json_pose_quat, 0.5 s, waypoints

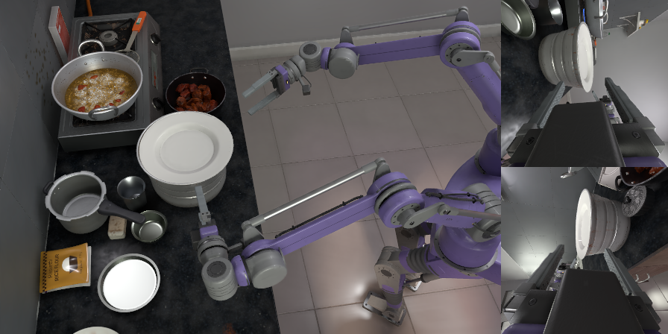R 641 220 199, 32 92 -24, -6 -24 -97, 80. L 543 581 200, 73 -63 -24, 17 -18 97, 80. Camera 92 1030 1213, 33 -49 -81, -83 -56 1
{"right": {"position": [0.641, 0.220, 0.199], "rotation": [0.606, -0.778, 0.125, -0.109], "gripper": 0.080}, "left": {"position": [0.543, 0.581, 0.200], "rotation": [0.556, 0.720, 0.320, 0.262], "gripper": 0.080}}

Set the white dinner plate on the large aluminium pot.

{"done": true}
